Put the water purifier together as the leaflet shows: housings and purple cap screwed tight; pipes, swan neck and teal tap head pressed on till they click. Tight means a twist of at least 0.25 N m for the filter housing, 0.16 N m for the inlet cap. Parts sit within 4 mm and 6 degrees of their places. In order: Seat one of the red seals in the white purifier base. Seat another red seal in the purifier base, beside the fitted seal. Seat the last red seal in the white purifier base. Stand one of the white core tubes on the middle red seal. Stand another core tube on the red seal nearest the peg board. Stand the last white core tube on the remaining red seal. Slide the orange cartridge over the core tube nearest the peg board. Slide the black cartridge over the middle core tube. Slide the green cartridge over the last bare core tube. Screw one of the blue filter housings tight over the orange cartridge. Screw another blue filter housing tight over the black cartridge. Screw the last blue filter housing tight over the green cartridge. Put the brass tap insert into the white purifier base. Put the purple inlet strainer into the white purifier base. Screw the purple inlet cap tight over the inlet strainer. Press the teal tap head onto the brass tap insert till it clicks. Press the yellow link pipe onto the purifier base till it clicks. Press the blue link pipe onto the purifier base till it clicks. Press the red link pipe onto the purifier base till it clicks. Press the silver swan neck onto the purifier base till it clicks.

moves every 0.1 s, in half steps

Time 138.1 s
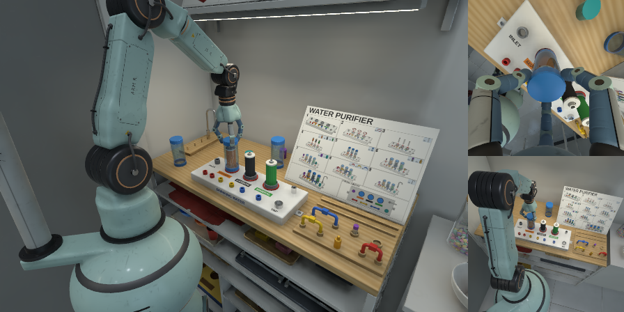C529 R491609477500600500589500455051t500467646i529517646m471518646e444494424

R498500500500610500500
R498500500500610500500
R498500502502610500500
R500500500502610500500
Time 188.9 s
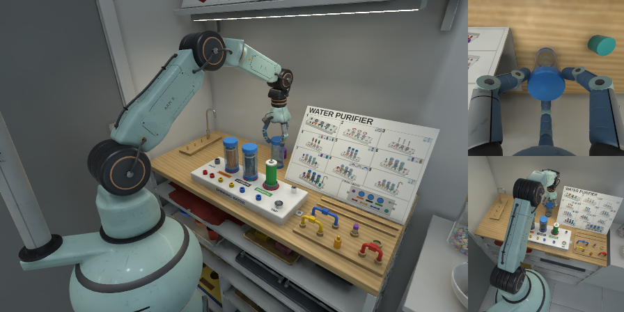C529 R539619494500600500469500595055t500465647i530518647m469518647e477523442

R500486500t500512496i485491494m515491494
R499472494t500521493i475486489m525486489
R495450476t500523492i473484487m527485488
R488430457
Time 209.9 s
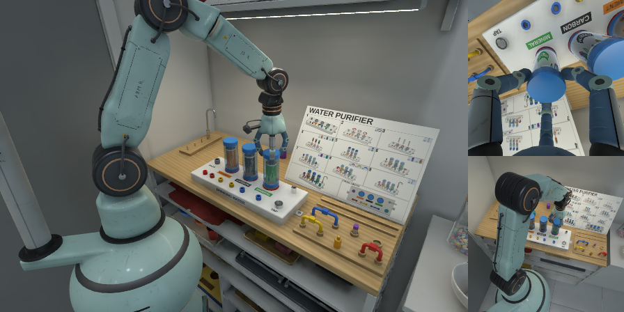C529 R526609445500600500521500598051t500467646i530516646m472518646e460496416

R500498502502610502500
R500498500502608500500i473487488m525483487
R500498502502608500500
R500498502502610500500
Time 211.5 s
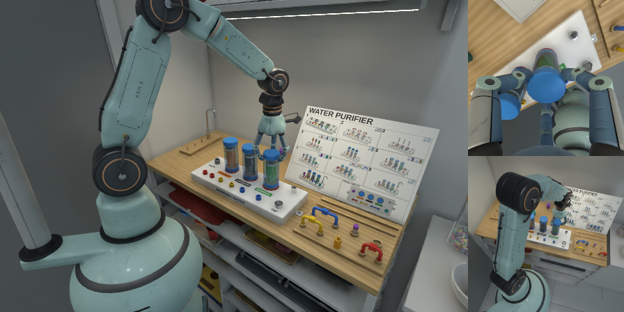C529 R526609445499600500462500407051t500467646i529517646m471517646e460497417

R500498500500606500500
R500498500500588500500
R500498500500564500500
R500498500500534500500
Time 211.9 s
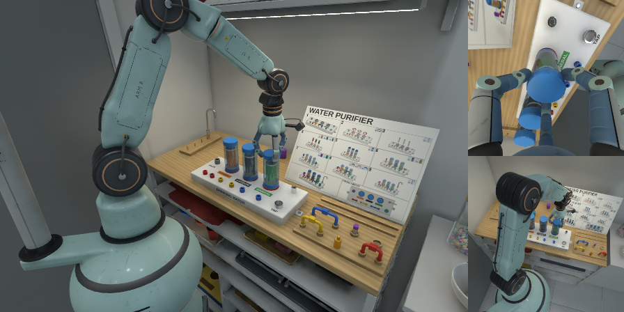C529 R526609445500600500417500444051t500467646i529517646m471517646e460497417

R500498500500512500500
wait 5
R500496500
hold
hold
R500496500500498500500t500511497i486493495m514491495
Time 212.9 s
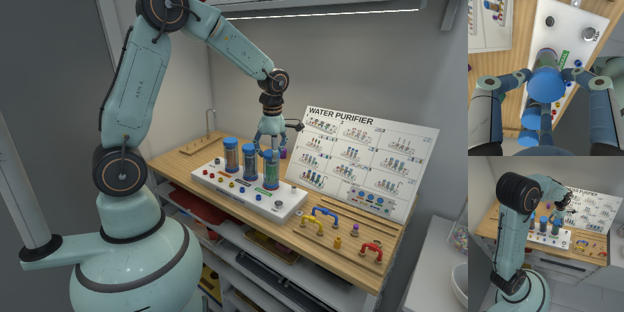C529 R526609445500600500416500446051t500467646i529517646m471517646e460497417

R500496502500492500500t500499500i499500500m501500500
R500496502500480498500t500498500i502501500m498501500
R500498500500462498500t500496500i503501500m497502500
R500498500498430500500t500493500i506502500m495503500
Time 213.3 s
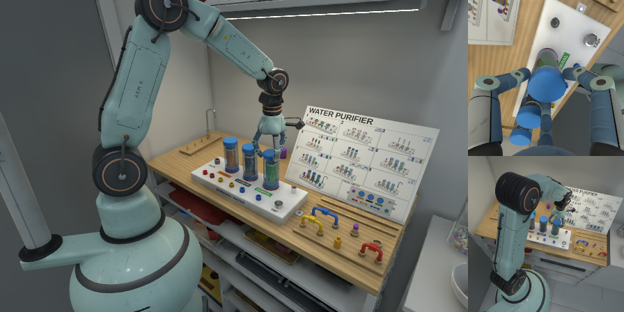C529 R526609445500600500426501433057t500464646i531519646m468518646e460496416

R500500500498404500500i506502500m495503500
R500502500498392500500
R498500500500390500500i502501500
R498500500500390500500m499500500
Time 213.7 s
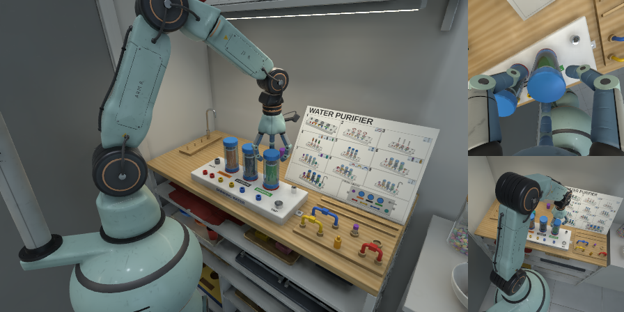C529 R526609445500600500495500400068t500459646i536521646m464521646e460497417

R500500500498388500500
R500500500498388500500
R500500500500390500500
R500500500500390500500
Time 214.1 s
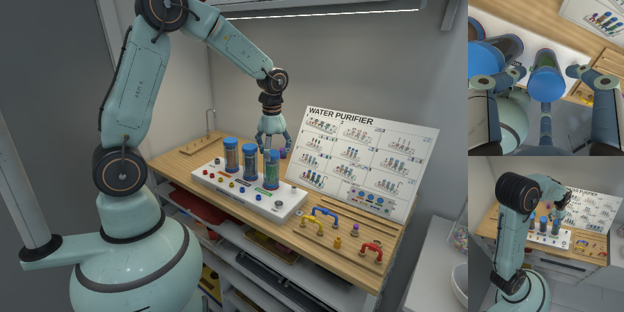C529 R526609445500600500571500430068t500458646i536521646m464521646e460497417

R500500500500388500500
R500500500500388500500
R500500498498390500500
R500500498498390500500
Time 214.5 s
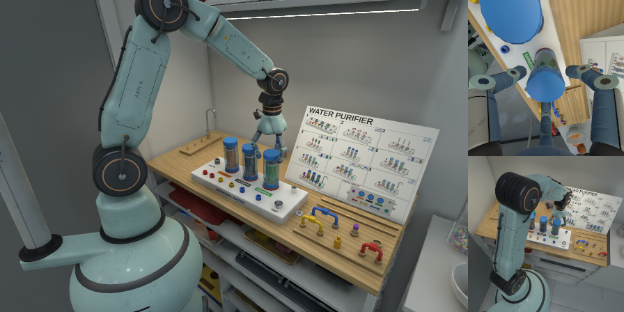C529 R526609445500600500600500507068t500458646i536521646m464521646e460497416

R500500500500390500500
R500500500500388500500
R500500500498388500500
R500500500498388498500
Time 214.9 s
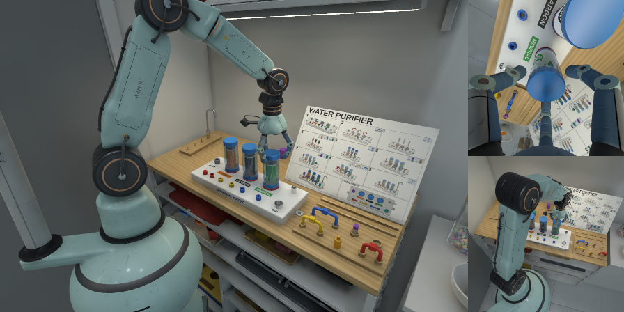C529 R526609445500600500560500580068t500458646i536521646m464521646e460497416

R500500500500390500500
R500500500500390500500
R502500500498390500500
R500500500498388500500
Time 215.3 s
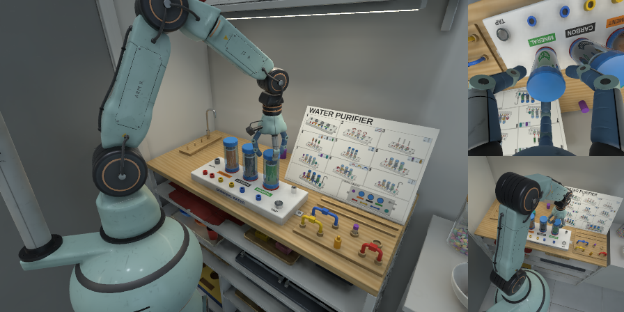C529 R526609445500600500481500598068t500458646i536521646m464521646e460497416

R500500500500390500500
R500500500500388498500
R500500500498390498500
R500500500498388500500
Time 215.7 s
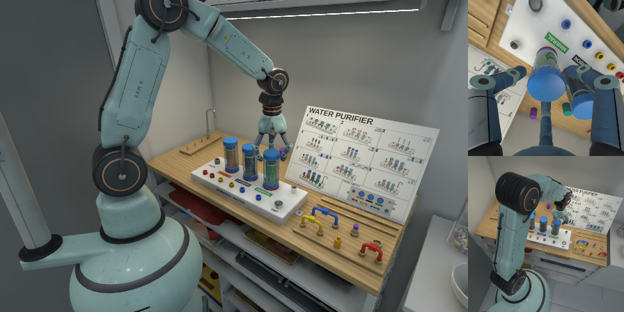C529 R526609445500600500413500550068t500458646i536521646m464521646e460497416

R500500500500394500500
R500500500500412500500
R500500500500434500500
R500500500500464500500
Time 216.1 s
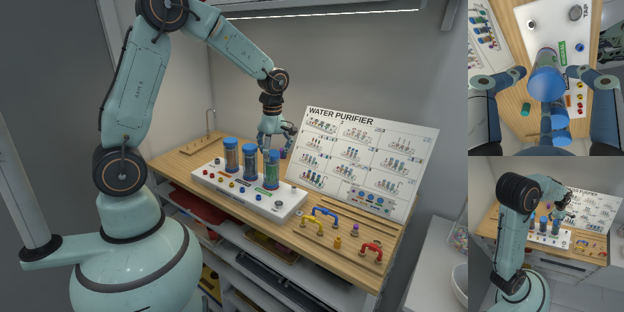C529 R526609445500600500401500485068t500458646i536521646m464521646e460497416

R500500500
hold
R500500500500500500500
hold
Rt500505500i495497500m505497500
R500500500500502500500t500501500i497499500m503499500
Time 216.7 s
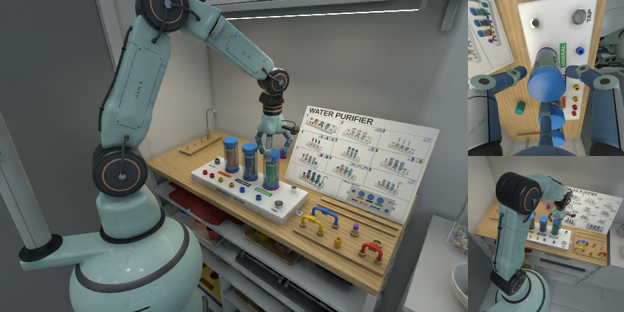C529 R526609445500600500402500481064t500461646i535520646m465520646e460497416

R500500500500504500500t500509499i489494498m511493498
R500500500500508500500t500504500i496498500m504498500
R500500500500514500500i496498500m504498500
R500500500500530500500i499500500m501499500
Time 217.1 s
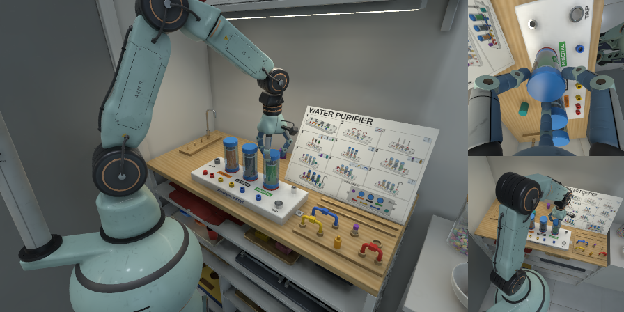C529 R526609445500600500401500490055t500465646i531517646m469518647e460497416

R500500500500552500500t500509498i487494496m512492496
R500500500500578500500t500517495i478488491m522487491
R500500500500598500500t500521492i472485487m527484487
R500500500500606500500i473486488
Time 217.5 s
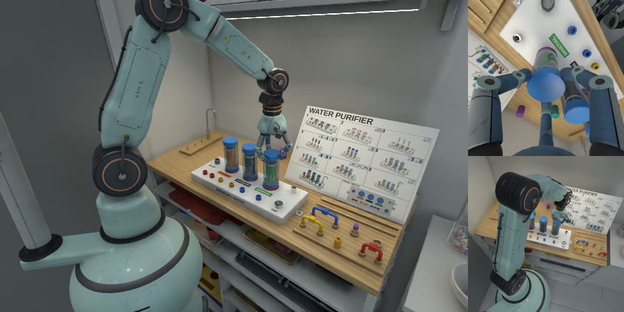C529 R526609445500600500414500550051t500467646i530516646m471517646e460497416

R500500500502610500500
R500500500502610500500t500519493m526485488
R500500500500610500500
R500500500500608500500
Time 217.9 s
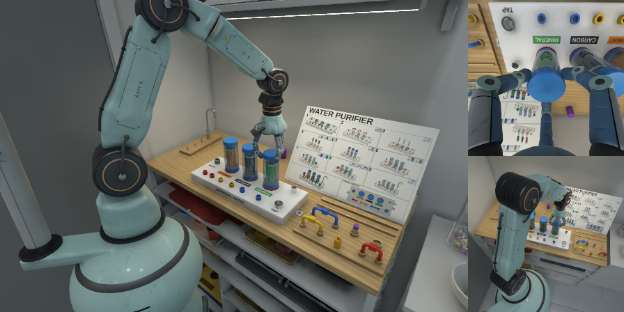C529 R526609445500600499479501598051t500467646i530516646m471518646e460497417

R500500500502610500500
R500500500502608500500
R500500502502610500500
R500500502502610500500
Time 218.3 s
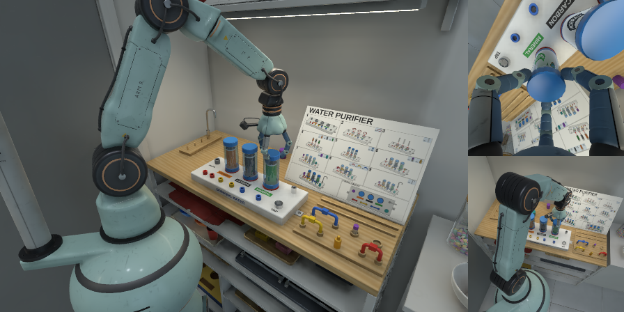C529 R526609445500600500558500581051t500467646i530516646m471517646e460497417

R500500500502608500500
R500500502502608500500
R500500502502608500500
R500500500502608500500
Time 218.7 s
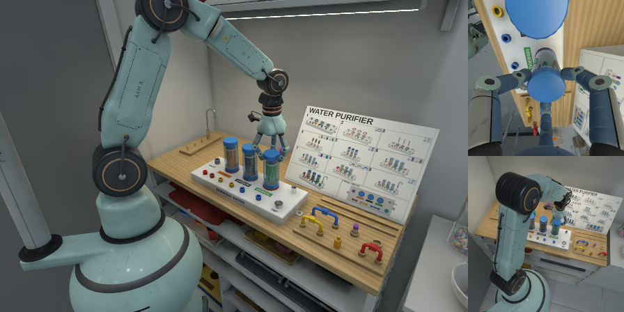C529 R526609445500600500599500512051t500467646i530516646m471517646e460497417

R500500500500608500500
R502500502500610500500
R502500502502610500500
R500500500502606500500
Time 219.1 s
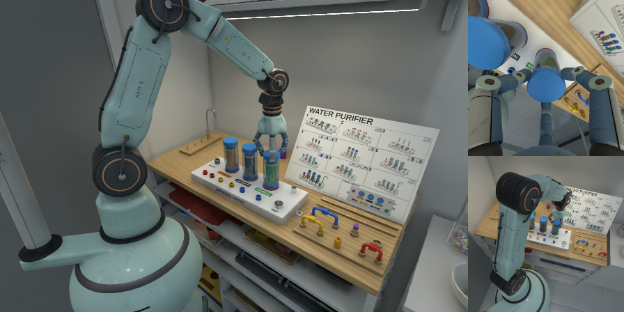C529 R526609445499600500576500435051t500467646i530516646m471517646e460497417

R500500500500610500500
R502500500500610500500
R500500500502608498500
R500500500502608498500
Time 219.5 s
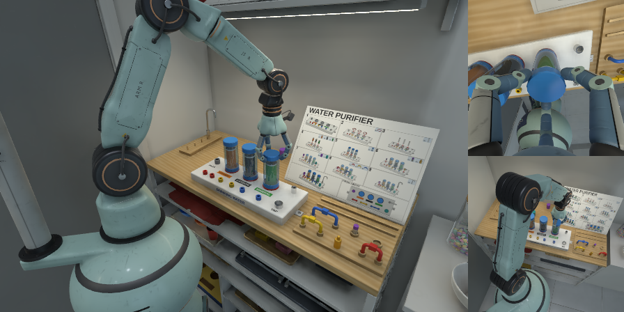C529 R526610445500600500504500400051t500467646i530516646m471517646e460497417

R502500500500608500500
R502500500500610500500i473488488
R500500500500604500500
R500500500502586500500
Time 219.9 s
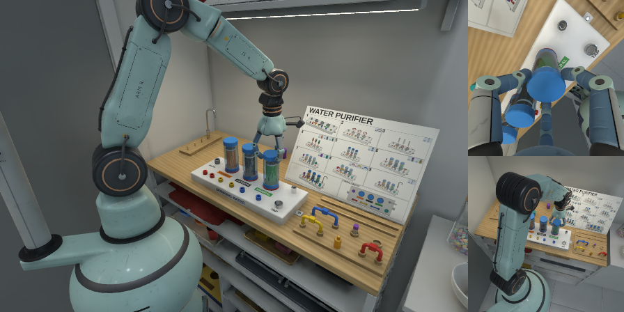C529 R526610445500600500431500428051t500467646i530516646m471517646e460497417

R500500500500566500500
R500500500500536500500
R500500500500512500500
hold
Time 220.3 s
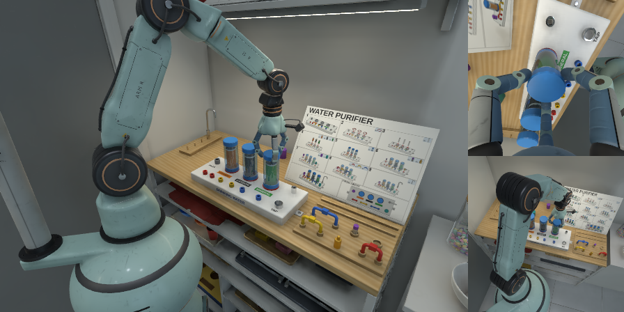C529 R526610445500600500416500445051t500467646i529516646m471517646e460497417

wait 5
R500502500
hold
hold
R500502500500498500500t500510497i486493495m514493495
R500500500500494500500t500501500i499500500m501500500
R500500500500480500500t500498500i502501500m498501500
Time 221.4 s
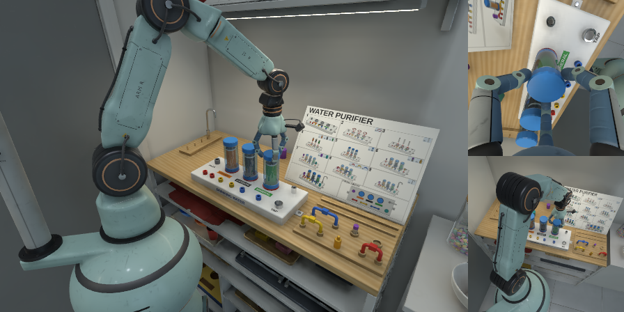C529 R526610445500600500417500444052t500467646i530517646m470518646e460497417

R500502500500460498500t500496500i503502500m497502500
R500502500500430498500t500493500i505503500m495503500
R500500502498402500500t500493500i505503500m495503500
R500500500498390500500m497502501
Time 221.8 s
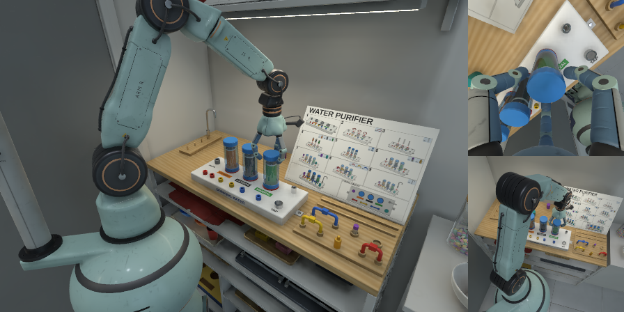C529 R526610445500600500456500410064t500460646i534520646m465520646e460497417

R500500500500390500500t500498501
R500500500500388500500
R500500500500388500500i500500501
R498500500498386500500
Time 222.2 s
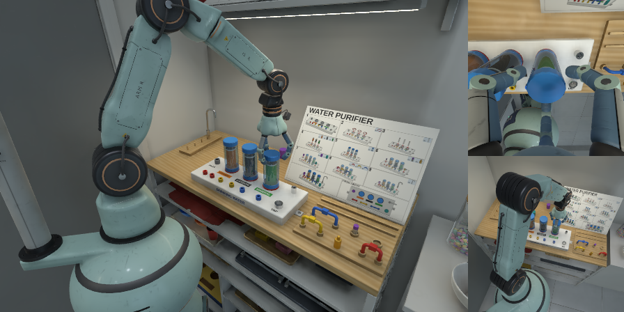C529 R526610445500600500539500408068t500458647i536521646m464521647e460497417

R500500500498388500500
R500500500500386500500
R500500500500386500500
R500500498500388500500
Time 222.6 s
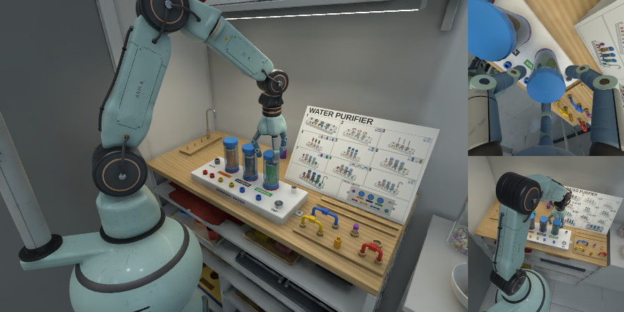C529 R526610445500600500595500469068t500458647i536521647m464521647e460497417

R500500500500386500500
R500500500498388500500
R500500500498388498500
R500500500500386500500
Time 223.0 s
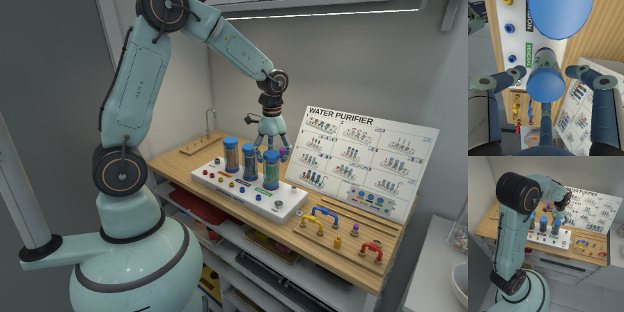C529 R526610445500600500585500553068t500458647i536521647m464521647e460497417

R500500500500388500500
R502500500498390500500
R500500500498388500500
R500500500498388500500
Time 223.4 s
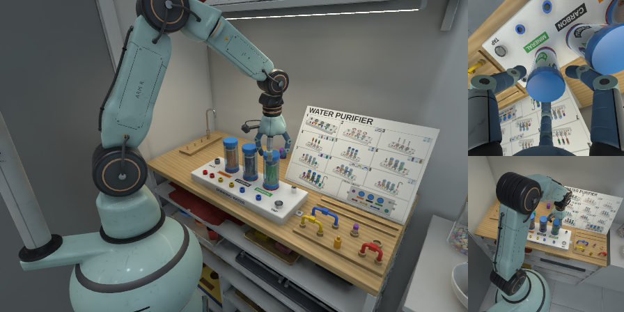C529 R526610445500600500515500599068t500458647i536521647m464521647e460497417

R500500500500392500500
R500500500500412500500
R500500500500436498500
R500500500500464498500
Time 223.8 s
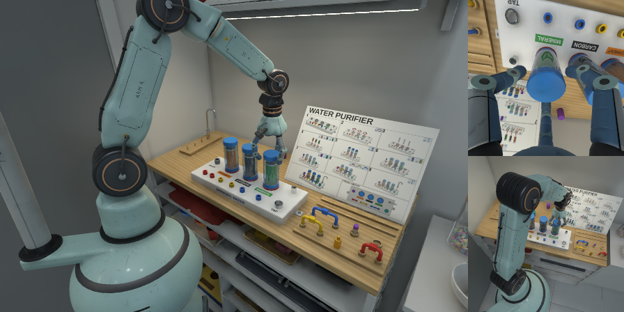C529 R526610445500600500450500586068t500458647i536521647m464521647e460497417

R500500500500488500500
hold
hold
R500500500500502500500t500506500i494497500m505496500
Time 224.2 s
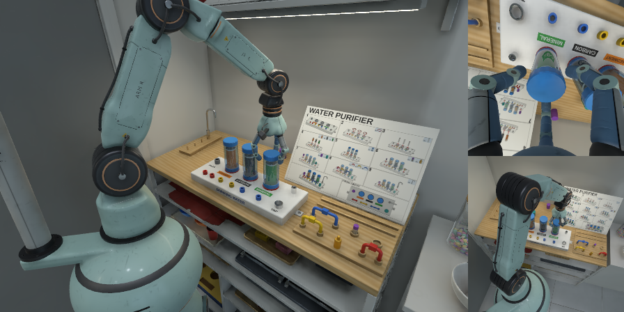C529 R526610445500600500445500584068t500458647i536521647m464521647e460497417

R500500500500504500500t500503499i497498499m503498499
R500500500500508500500t500510498i488493497m512492497
R500500500500514500500t500505500i495497500m505497500
R500500500500530500500i501500501
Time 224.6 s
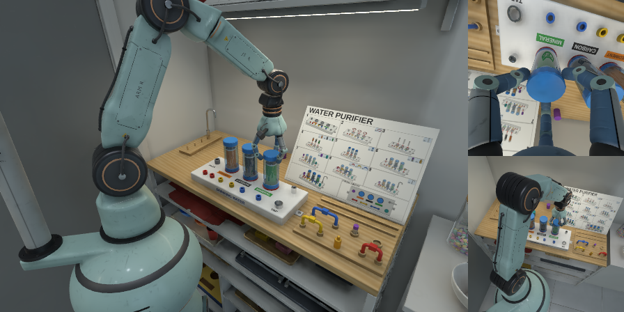C529 R526610445500600500450500587054t500465646i531517646m470517646e460497417

R500500500500552500500t500504500i493497499m506497499
R500500500500578500500t500512496i482490493m517490494
R500502500500596500500t500520492i472485487m526485487
R500502500502604500500t500521492i472485487m526484487
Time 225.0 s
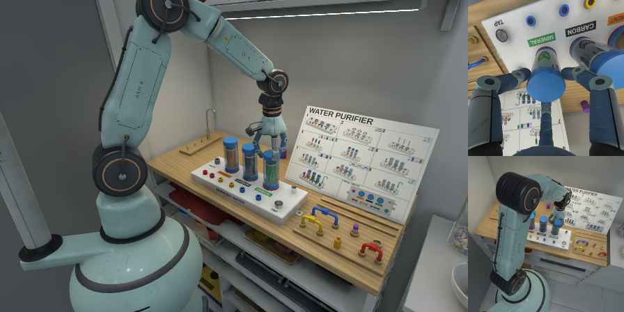C529 R526610445500600500504500600052t500466646i530517646m472517646e460497417

R498500500502606500500m525485488
R498500500502606502500
R498500500502606502500
R498500500502604500500i474485488
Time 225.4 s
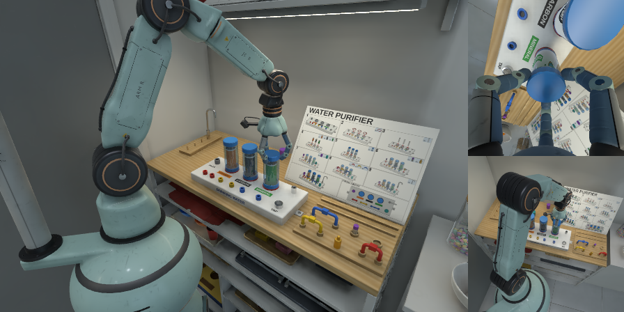C529 R526610445500600500575500567051t500466646i529517646m472516646e460497417

R498500502500606500500
R500500502502604500500
R500500502502604500500
R500500502502586500500
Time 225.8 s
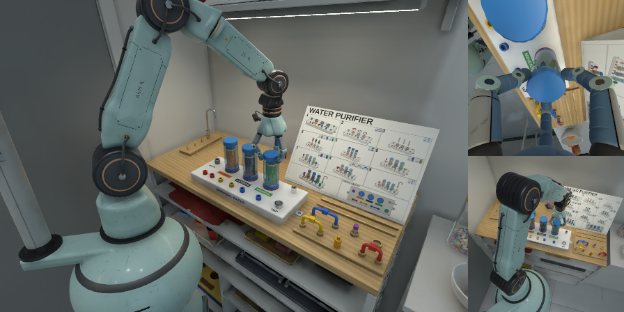C529 R526610445500600500600500493051t500466646i529517646m472517646e460497417

R500500502502568500500
R500500502502554500500
R500500502500546500500
R500500502500540500500
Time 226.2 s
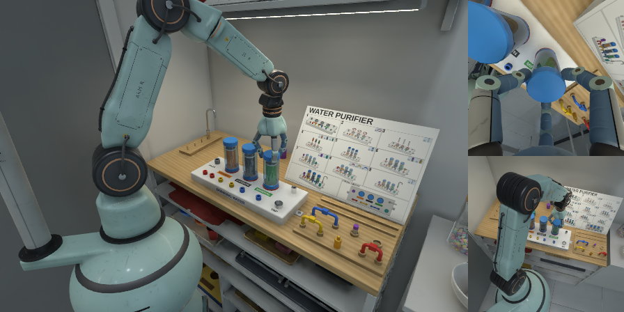C529 R526610445500600499587500450051t500466646i530517646m472517646e461497417

R500498502502540498500
R500498502502540498500
R502500502500540500500
R502498502500540500500
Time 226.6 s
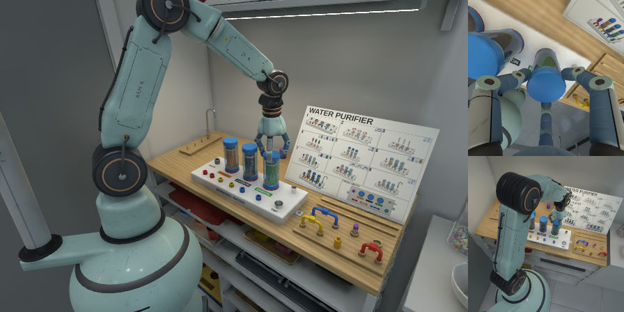C529 R526610445500600499568500426051t500466646i530517646m472517646e461497417

R502498502502540498500
R502498502502540498500
R502498502500540500500
R502498502500540500500
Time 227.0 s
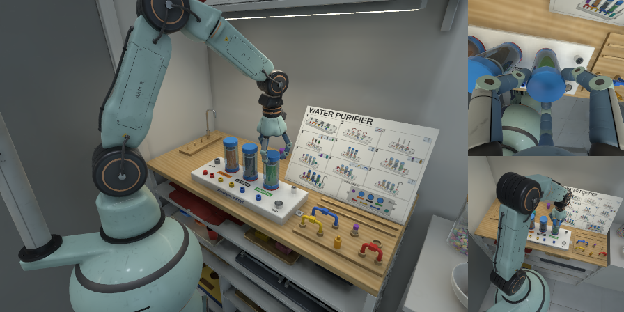C529 R526610445499600499542500409051t500466646i530517646m472517646e461497417

R502498502502542498500
R502498502502540498500
R502498502500540498500
R502498502500542500500
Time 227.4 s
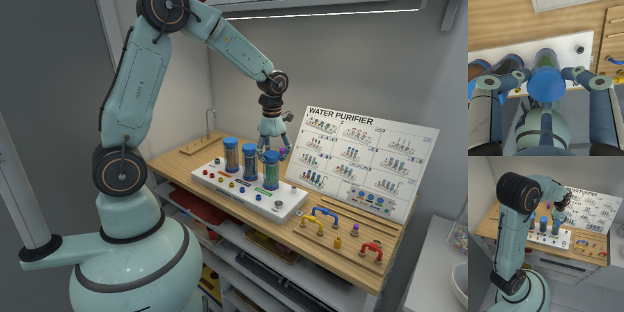C529 R526610445500600499512500401051t500466646i530516646m473518646e460497417

R502498502502540500500t500519493i472486487m523483488
R504498501502530498500i471488488
R502500500500492500500i470490488m520480489
hold
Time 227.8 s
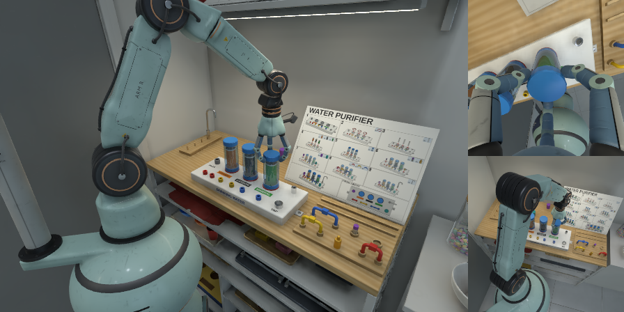C529 R525610445499600500498500400051t500466646i532515646m474518645e461497417

Ri469489487m520481489
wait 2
Rt500514495i479491492m516487493
R500496500t500504499i493497499m505496499
R500486500t500499500i501501500m499500500
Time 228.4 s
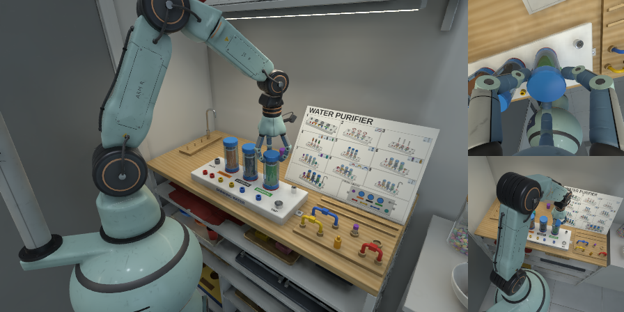C529 R525610445499600499501499400053t500465646i532516647m473518646e461497417

R500474500500498500500t500497500i503502500m497501500
R504458493500482500500t500495500i504503500m495503500
R510454482500462500500t500493500i505503500m493503500
R519468467500440500500t500495500i503503500
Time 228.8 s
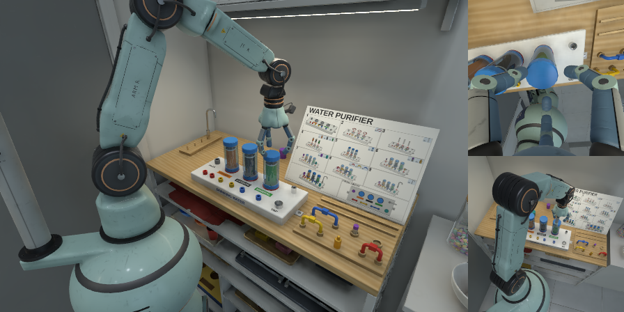C529 R527602442499600500522500403064t500459646i536520647m467520646e458495415

R525482456500424500500m496501500
R528496451500418500500
R529506449498414500500
R528514451498414500500
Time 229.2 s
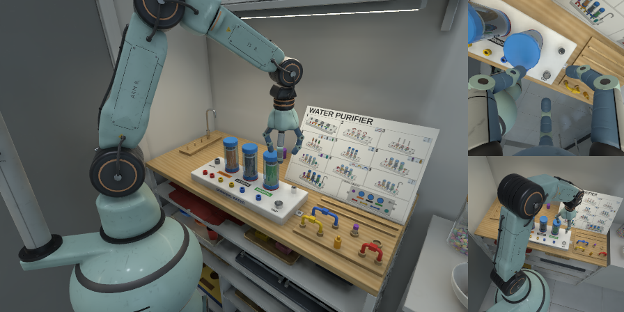C529 R533601431499600500575500434068t500458646i536521647m464521646e460495411

R528516453500416500500
R526520452500416500500
R526522450498414498500
R526524452498414498500
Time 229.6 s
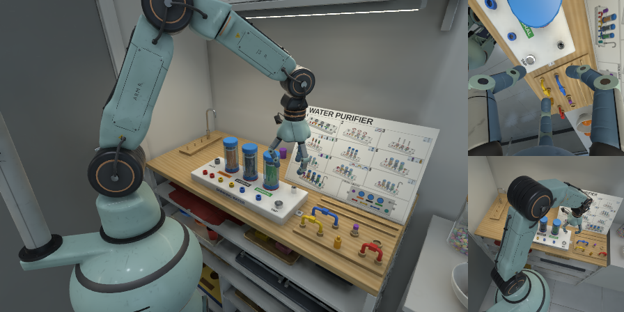C529 R539606421500600500600500493068t500458646i536521647m464521646e465497408

R526524452500416500500
R526524452500416500500
R526524452498416498500
R526524450498418498500
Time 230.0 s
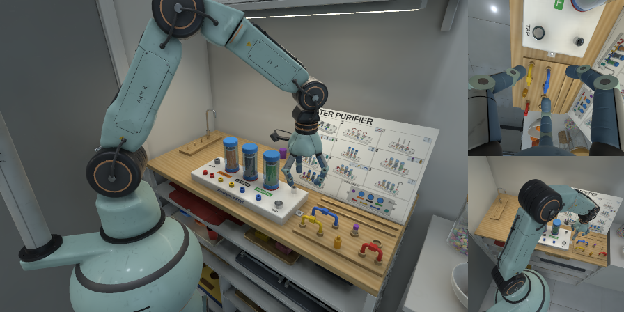C529 R545611410500600500584500555068t500458646i536521647m464521646e472499405

R526526450498418500500
R529528449498418500500
R529528447498420500500
R530530443498420500500
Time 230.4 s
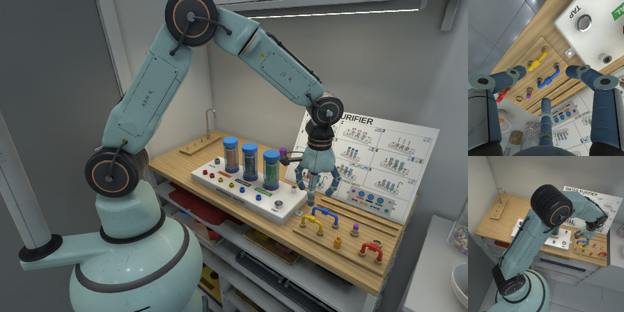C529 R551617398499600500536500593068t500458646i536521647m464521646e479503401

R532532441498422498500
R533534439498428498500
R535534436498434500500
R533534437498448500500
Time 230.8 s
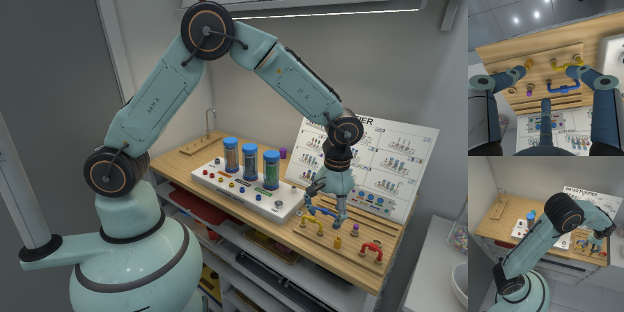C529 R558625384499600500485500599068t500458646i536521647m464521646e488509394

R529530447500462498500
R520520463500478498500
R513512476498488500500
hold
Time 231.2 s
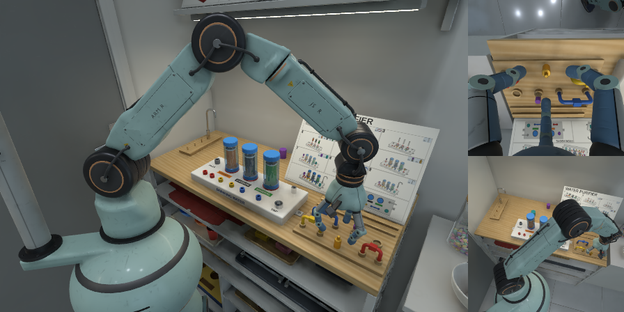C529 R562629377500600500469500595068t500458646i536521647m464521646e493514389

R502502498
R500500500
hold
Rt500505500i495497500m505497500
R500500502t500511500i490494500m510494500
R499502504t500511500i490494500m510494500
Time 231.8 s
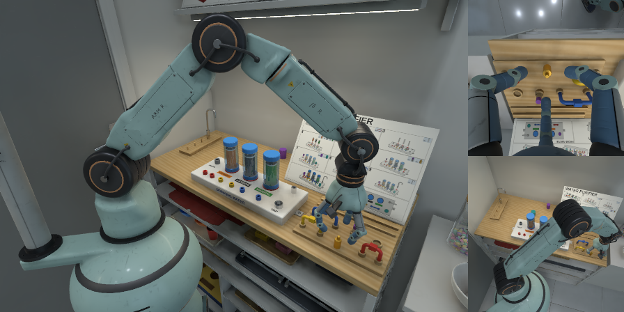C529 R562629377500600500470500595059t500462646i533519647m468519647e493514389

R499502506t500511500i489494500m510494500
R501502504t500511500i490494500m509495500
R502502502t500507498i490494496m510494496
R500504500t500503500i496498500m503498500
